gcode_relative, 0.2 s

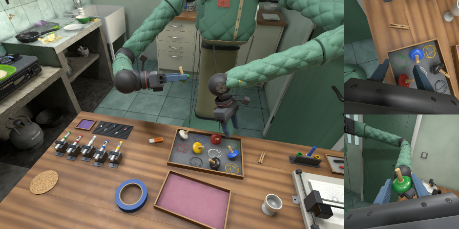R 757 -198 318, -25 97 4, 89 21 41, 48. L 784 19 93, 24 37 -90, 85 -53 0, 60. Camera 1385 -135 692, -74 -12 -67, -16 99 -1

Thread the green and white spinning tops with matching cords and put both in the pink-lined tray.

T1 G91 G1 X0.0 Y-0.1 Z0.0 A0.0 B0.0 C0.0 S38.5
T2 G91 G1 X0.9 Y2.2 Z-4.3 A0.1 B0.1 C0.5 S20.0
